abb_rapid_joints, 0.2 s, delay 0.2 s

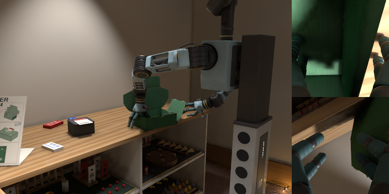R joints 42 68 -107 127 -48 -59 53, 399 -198 823, 88 20 -42, 2 89 45, 49, tips 19 -32 131, 19 33 131, -19 33 131, -19 -33 131. L joints 82 18 -116 68 91 -62 -51, 524 118 777, 1 5 -100, 22 97 5, 112, tips 18 66 131, 19 -66 131, -19 -66 131, -19 66 131. Torso joints 708. Base. Camera -527 1220 1230, 66 -73 -18, -74 -67 0
T_ROB_R: MoveAbsJ [41.8,68.3,-107.4,126.8,-47.5,-59.0,53.1], vmax, fine, tool0;
T_ROB_R: g_MoveTo 48.9;
T_ROB_R: Set_thumb [19.0,-32.5,131.0];
T_ROB_R: Set_index [18.6,32.7,130.9];
T_ROB_R: Set_middle [-18.6,32.8,130.9];
T_ROB_R: Set_ring [-18.6,-32.6,130.9];
T_ROB_L: MoveAbsJ [81.7,18.1,-116.2,68.0,91.0,-62.1,-50.8], vmax, fine, tool0;
T_ROB_L: g_MoveTo 111.7;
T_ROB_L: Set_thumb [18.3,66.5,130.9];
T_ROB_L: Set_index [18.6,-65.9,130.9];
T_ROB_L: Set_middle [-18.6,-66.0,131.0];
T_ROB_L: Set_ring [-18.6,66.1,131.0];
Set_torso [708.5];
Set_base [0.0,0.0,0.0];

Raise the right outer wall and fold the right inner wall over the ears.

T_ROB_R: MoveAbsJ [67.1,70.2,-103.8,132.0,21.6,-44.1,6.6], vmax, fine, tool0;
T_ROB_R: g_MoveTo 49.2;
T_ROB_R: Set_thumb [19.0,-32.6,131.0];
T_ROB_R: Set_index [18.6,32.6,131.0];
T_ROB_R: Set_middle [-18.6,32.7,131.0];
T_ROB_R: Set_ring [-18.6,-32.9,131.0];
T_ROB_L: MoveAbsJ [81.2,16.1,-117.4,66.5,89.7,-62.6,-49.2], vmax, fine, tool0;
T_ROB_L: g_MoveTo 101.4;
T_ROB_L: Set_index [18.6,-61.9,132.4];
T_ROB_L: Set_middle [-18.6,-61.1,132.9];
T_ROB_L: Set_ring [-18.6,65.7,130.9];
Set_torso [707.6];
Set_base [0.0,0.2,0.0];
